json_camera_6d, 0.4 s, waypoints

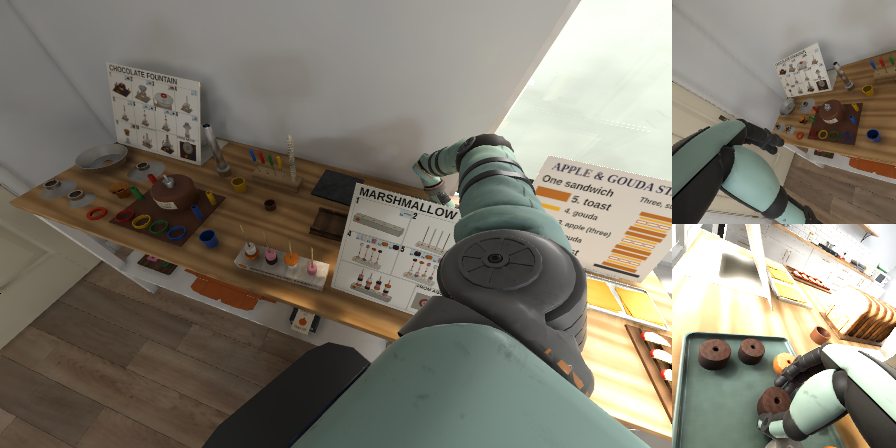R 383 -34 807, 19 48 86, 54 68 -50, 31, tips 13 17 105, 18 60 105, 4 61 105. L -350 -51 124, -7 62 78, 62 63 -46, 81, tips 13 10 103, 18 -89 104, 3 -90 105. Base. Head -39 47. Camera 606, 6 -62 -78
{"right": {"position": [0.383, -0.034, 0.807], "rotation": [0.821, -0.556, 0.126, 0.538, 0.681, -0.497], "gripper": 0.031, "thumb": [0.013, 0.017, 0.105], "index": [0.018, 0.060, 0.105], "middle": [0.004, 0.061, 0.105]}, "left": {"position": [-0.350, -0.051, 0.124], "rotation": [0.779, -0.455, 0.432, 0.624, 0.635, -0.456], "gripper": 0.081, "thumb": [0.013, 0.010, 0.103], "index": [0.018, -0.089, 0.104], "middle": [0.003, -0.090, 0.105]}, "base": [0.000, 0.000, 0.000], "head": [-0.676, 0.812]}

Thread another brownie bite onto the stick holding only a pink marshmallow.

{"right": {"position": [0.383, -0.032, 0.809], "rotation": [0.821, -0.556, 0.127, 0.538, 0.682, -0.496], "gripper": 0.010, "thumb": [0.013, 0.023, 0.104], "index": [0.018, 0.056, 0.105], "middle": [0.004, 0.057, 0.105]}, "left": {"position": [-0.350, -0.051, 0.124], "rotation": [0.779, -0.456, 0.431, 0.624, 0.635, -0.456], "gripper": 0.081, "thumb": [0.013, 0.010, 0.103], "index": [0.018, -0.089, 0.104], "middle": [0.003, -0.090, 0.105]}, "base": [0.000, 0.000, 0.000], "head": [-0.677, 0.812]}
